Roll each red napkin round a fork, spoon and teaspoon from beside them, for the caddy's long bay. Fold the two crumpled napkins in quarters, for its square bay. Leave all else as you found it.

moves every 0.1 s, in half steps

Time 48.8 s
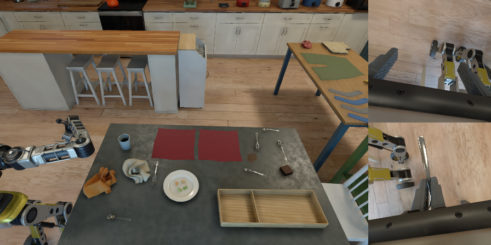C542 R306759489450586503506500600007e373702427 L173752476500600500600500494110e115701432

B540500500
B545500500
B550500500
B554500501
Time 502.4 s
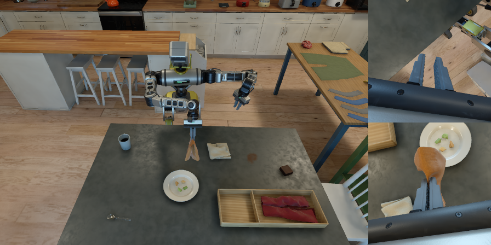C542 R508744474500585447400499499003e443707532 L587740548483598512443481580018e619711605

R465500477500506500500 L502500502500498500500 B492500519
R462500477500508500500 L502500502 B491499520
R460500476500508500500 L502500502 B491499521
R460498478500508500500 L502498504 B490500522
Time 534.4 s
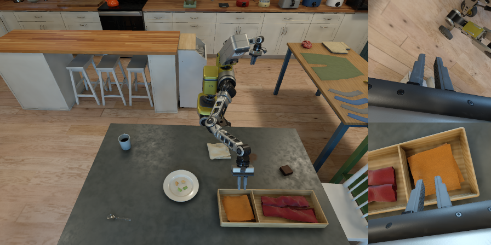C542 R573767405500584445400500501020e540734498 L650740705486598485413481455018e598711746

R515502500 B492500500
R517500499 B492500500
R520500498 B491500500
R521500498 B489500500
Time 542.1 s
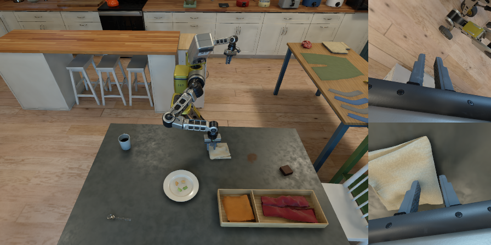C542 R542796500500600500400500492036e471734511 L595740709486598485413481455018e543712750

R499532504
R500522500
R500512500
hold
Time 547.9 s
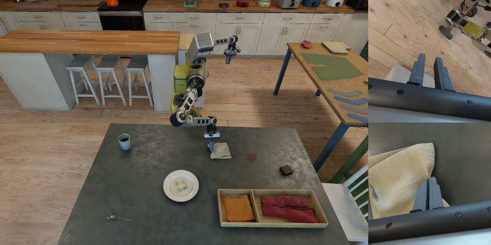C542 R544801501503585447400500493002e487721499 L595740709486598485413481455018e543711750

R503504499e510492495
Re513488493
R502504501
R503504499e514490494
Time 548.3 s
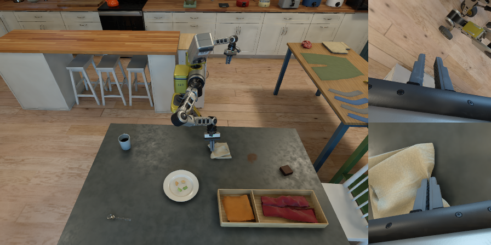C542 R545801501503585447400500493002e488720498 L595740709486598485413481455018e543711750

Re510490495
R502504501
hold
hold
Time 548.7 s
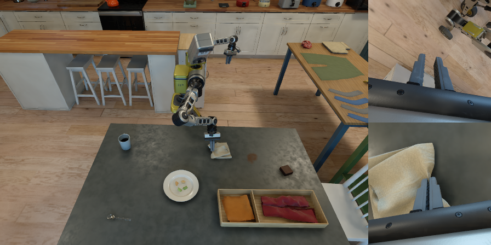C542 R545801501503585447400500493002e490719497 L595740709486598485413481455018e543711750

R505494497
R511484497e499492497
R516472495e501488498
R519462491500498500500e498486499
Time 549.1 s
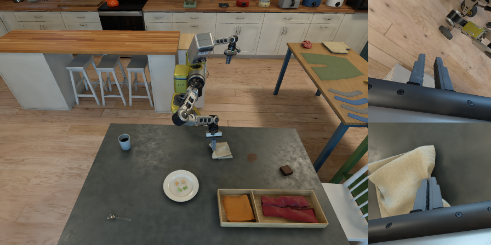C542 R548796500504585447400500493002e490718497 L595740709486598485413481455018e543711750

R523458488e498486499
R523460488e496494499
R523460486500500500500e498498499
R522460484
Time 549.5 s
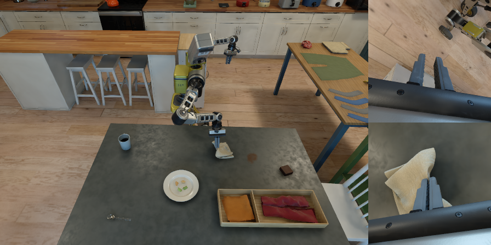C542 R553787497504585448400500492002e489716498 L595740709486598485413481455018e543711750

R523460480
R524462478
R521464479
R519464479
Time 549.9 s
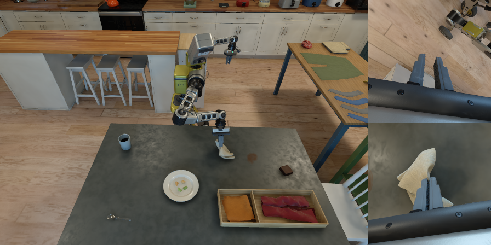C542 R558779493504585448400500492002e489716498 L595740709486598485413481455018e543711750

R518462476500502500500
R519462474
R519464474500502500500
R517464474500504500500
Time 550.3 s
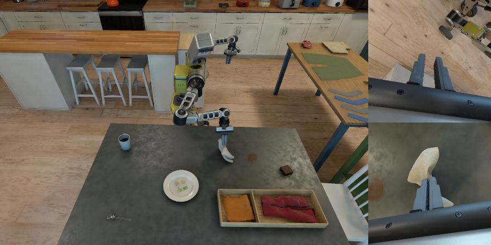C542 R562770487503585448400500494002e490717497 L595740709486598485413481455018e543711750

R513464471
R512464470498504499500
R510464469
R508464469500504500500e509506499
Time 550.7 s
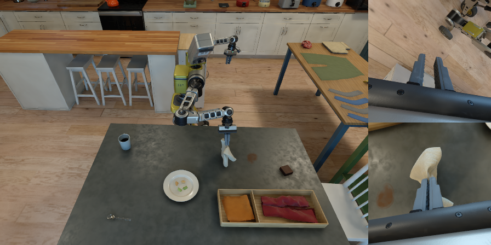C542 R564762480502585448400500497002e492717497 L595740709486598485413481455018e543711750

R504466468500504500500e504510499
R503466465498502499500
R501466463497502501500
R503468465497502501500
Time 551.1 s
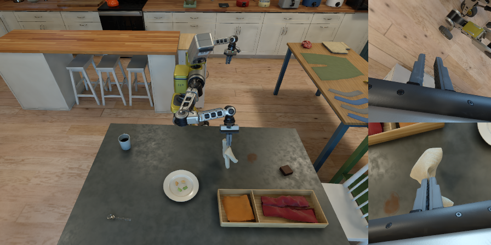C542 R565755473500585447400500499002e493718496 L595740709486598485413481455018e543711750

R503468465498504499500
R499470464
R499476470498502499500
R500482479
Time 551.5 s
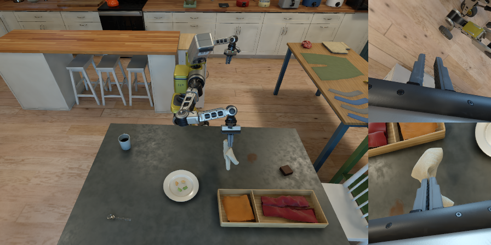C542 R565749466500584446400500501002e494717496 L595740709486598485413481455018e543711750

R499490489
hold
R500500500
hold
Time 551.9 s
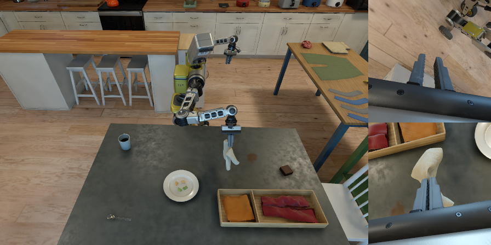C542 R564748465500584446400500501002e494717496 L595740709486598485413481455018e543711750

hold
hold
hold
hold
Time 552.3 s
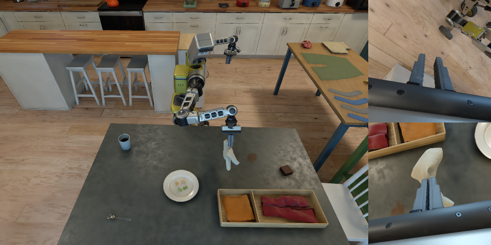C542 R564748465500584446400500501002e494717496 L595740709486598485413481455018e543711750

hold
hold
hold
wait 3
R500500500500494500500
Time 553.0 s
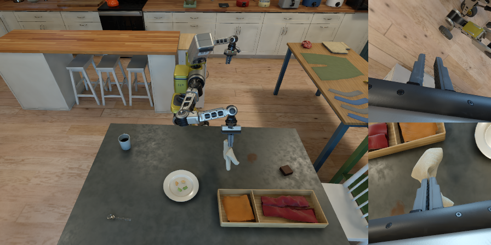C542 R565748465500584446400500501002e494717496 L595740709486598485413481455018e543711750

R502500501500484500500
R503498503500474500500
R503498503500468500500
R505498504500466500500
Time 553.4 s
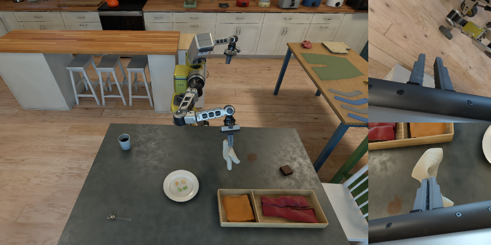C542 R565748465509584447401500483002e490718497 L595740709486598485413481455018e543711750

R506498506500466500500
R506498506500464500500e475512511
R506498506500464500500e480514510
R508498507500466500500
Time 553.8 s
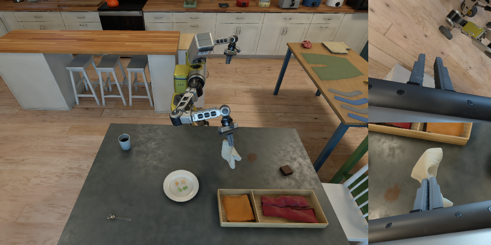C542 R567747467523584451409500457002e485720500 L595740709486598485413481455018e543711750

R508498507500466500500
R506498506500464500500
R505498506500464500500
R506498506500464500500
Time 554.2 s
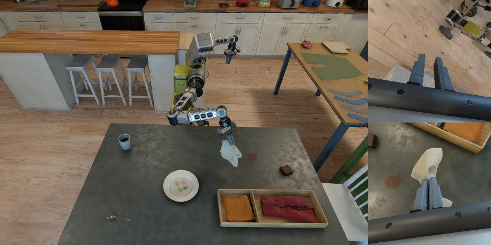C542 R568747468535584459424500435002e480721502 L595740709486598485413481455018e543711750

R506498506500466500500
R507498504500466500500e490510505
R505498504498466499500e494512505
R503498503500472500500
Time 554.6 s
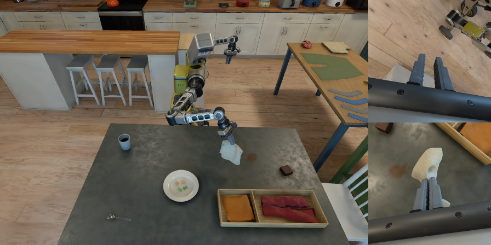C542 R569747469544584468441500419002e478723503 L595740709486598485413481455018e543712750

R501498503501480498500
R502500501500490500500
R500500500500496500500
R500500500
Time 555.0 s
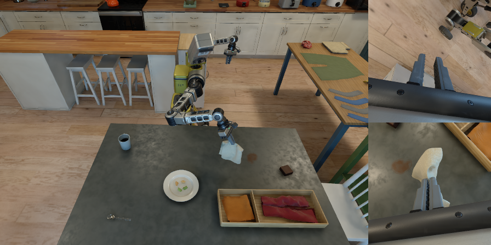C542 R570746469548584474452500412002e478723503 L595740709486598485413481455018e543711750

hold
hold
hold
hold
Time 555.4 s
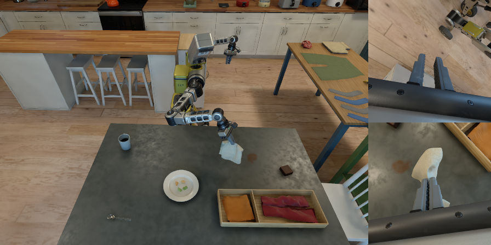C542 R570746469548584474452500412002e478723503 L595740709486598485413481455018e543711750

hold
hold
hold
R518500531
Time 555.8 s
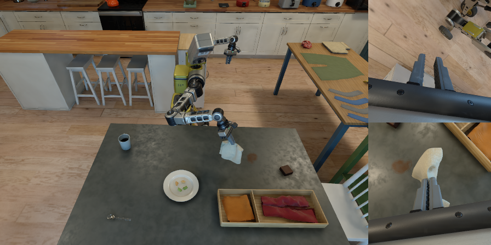C542 R570746469548584474452500412002e478723503 L595740709486598485413481455018e543711750

R525500548
R489500482499500502500e495504503
R452500412e484510510
R472502449e494506505
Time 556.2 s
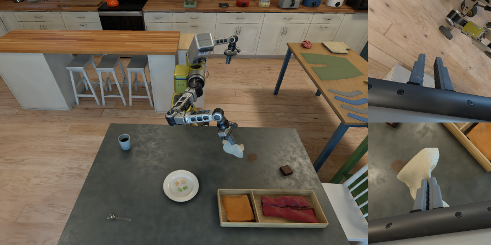C542 R569746469547584474452500412002e478723504 L595740709486598485413481455018e543711750

R516500530
R538498571
R532500558
R490502478e495504503
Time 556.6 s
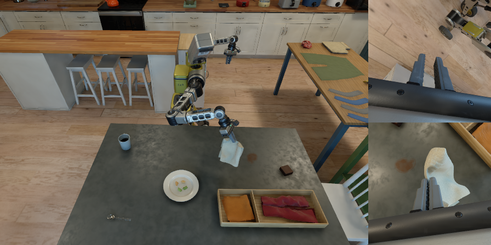C542 R573747475547584473452499412002e479722503 L595740709486598485413481455018e543711750

R453500412e482510511
R471500451e492508506
R511500525
R521500538
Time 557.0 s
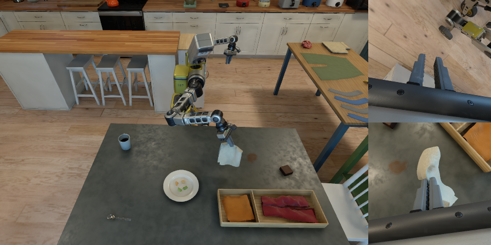C542 R569747467547584474452500412002e478723504 L595740709486598485413481455018e543711750

hold
R499500502
hold
hold
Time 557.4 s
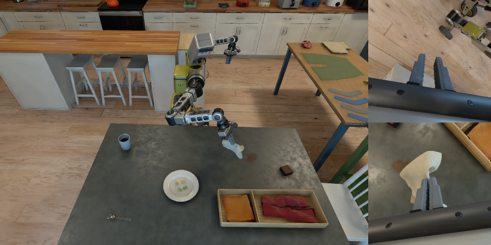C542 R570747469547584474452500412002e478723503 L595740709486598485413481455018e543711750

hold
hold
hold
hold
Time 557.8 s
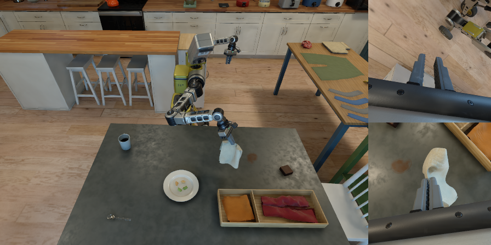C542 R570747469547584474452500412002e478723503 L595740709486598485413481455018e543711750

hold
hold
hold
hold
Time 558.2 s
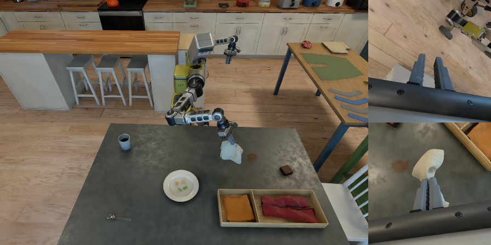C542 R570747469547584474452500412002e478723503 L595740709486598485413481455018e543711750

hold
hold
hold
hold
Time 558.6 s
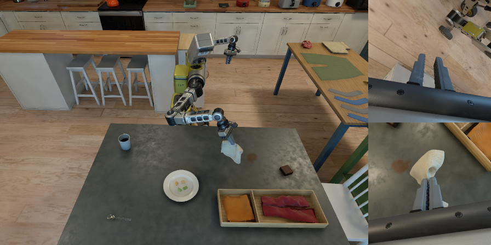C542 R570747469547584474452500412002e478723503 L595740709486598485413481455018e543711750

hold
hold
hold
hold
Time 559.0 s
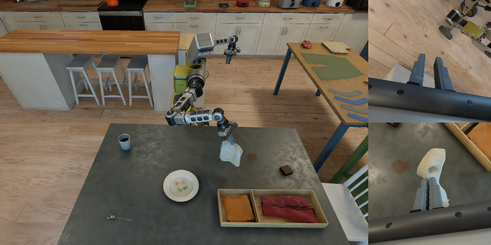C542 R570747469547584474452500412002e478723503 L595740709486598485413481455018e543711750

hold
hold
hold
hold
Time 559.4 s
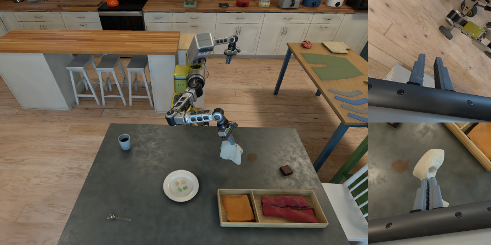C542 R570747469547584474452500412002e478723503 L595740709486598485413481455018e543711750

hold
hold
hold
hold
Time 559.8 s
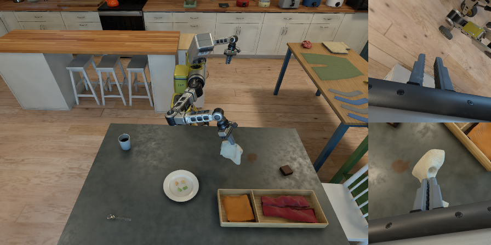C542 R570747469547584474452500412002e478723503 L595740709486598485413481455018e543711750

hold
hold
hold
hold
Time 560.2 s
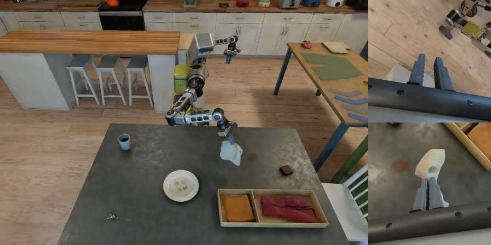C542 R570747469547584474452500412002e478723503 L595740709486598485413481455018e543711750

hold
hold
hold
hold
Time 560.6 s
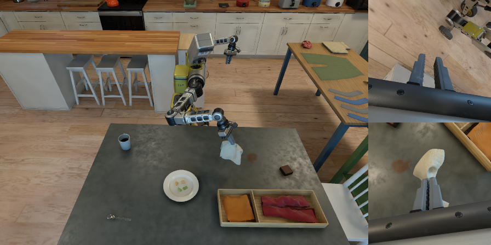C542 R570747469547584474452500412002e478723503 L595740709486598485413481455018e543711750

hold
hold
hold
hold
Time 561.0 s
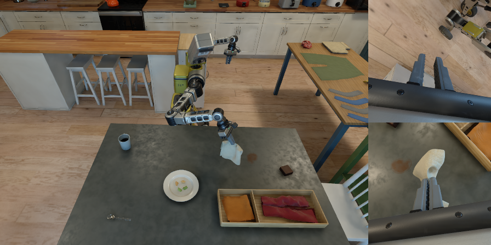C542 R570747469547584474452500412002e478723503 L595740709486598485413481455018e543711750

hold
hold
hold
hold
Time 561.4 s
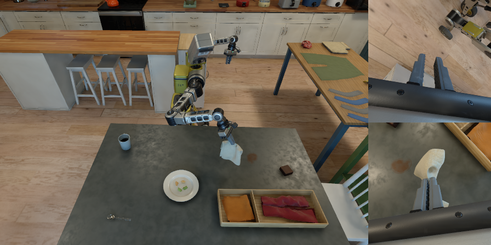C542 R570747469547584474452500412002e478723503 L595740709486598485413481455018e543711750

hold
hold
hold
hold
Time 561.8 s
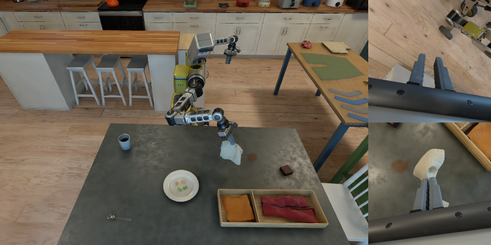C542 R570747469547584474452500412002e478723503 L595740709486598485413481455018e543711750

hold
hold
hold
hold
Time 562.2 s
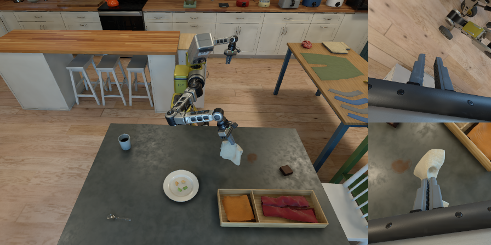C542 R570747469547584474452500412002e478723503 L595740709486598485413481455018e543711750

R519500533
R528500551
R490500478e495502503
R449500404e482510511
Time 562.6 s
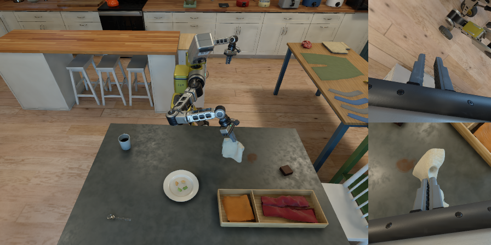C542 R571747472547584473452499412002e479722503 L595740709486598485413481455018e543711750

R469500446e489508507
R517500533e505498497
R543498577e513494492
R534500565e513496492
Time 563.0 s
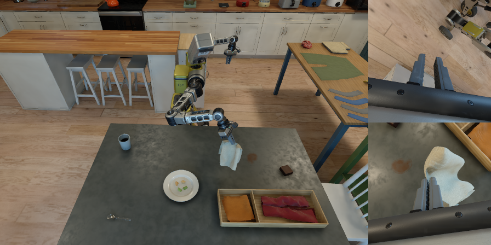C542 R571746472547584473452499412002e479723503 L595740709486598485413481455018e543711750

R488500477e495502503
R449500404e482508511
R469500446
R512500527
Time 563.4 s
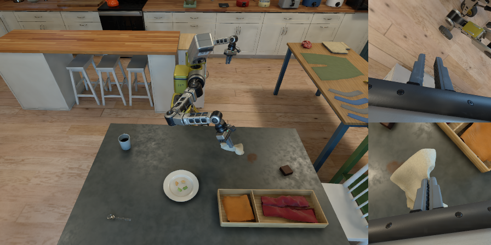C542 R566747463547584474452500413002e477723504 L595740709486598485413481455018e543711750

R522500543
R509500518
hold
hold
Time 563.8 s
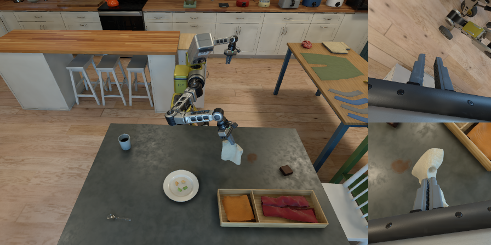C542 R570747469547584474452500412002e478722503 L595740709486598485413481455018e543711750

hold
hold
hold
hold
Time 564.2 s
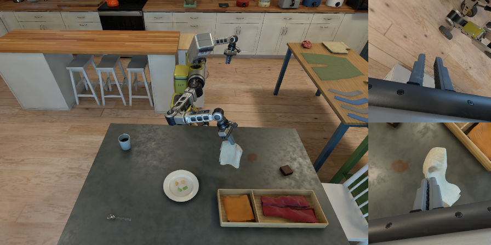C542 R570747469547584474452500412002e478722503 L595740709486598485413481455018e543711750

hold
hold
hold
hold
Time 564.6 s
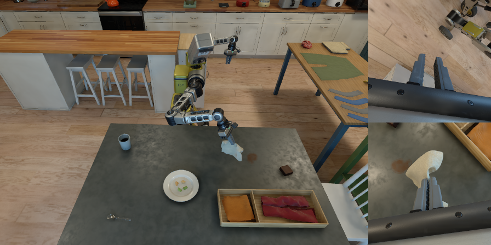C542 R570747470547584474452500412002e478722503 L595740709486598485413481455018e543711750

hold
hold
hold
hold
